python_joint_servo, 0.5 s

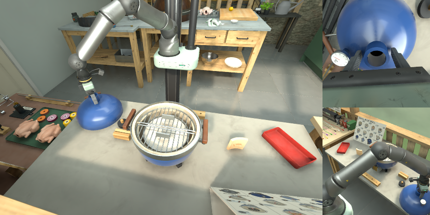R joints 21 55 -19 78 19 51 1, 569 -331 120, 0 0 -100, 71 70 0, 72. Torso joints 583. Base. Camera 1109 232 644, -70 -21 -68, -25 97 -4
arm.servo_j([0.360, 0.953, -0.326, 1.358, 0.340, 0.886, 0.015])
arm.gripper.move(0.072)
torso.move(0.583)
base.move(0.000, 0.000, 0.000)

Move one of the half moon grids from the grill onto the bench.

arm.servo_j([0.359, 0.951, -0.326, 1.364, 0.341, 0.882, 0.015])
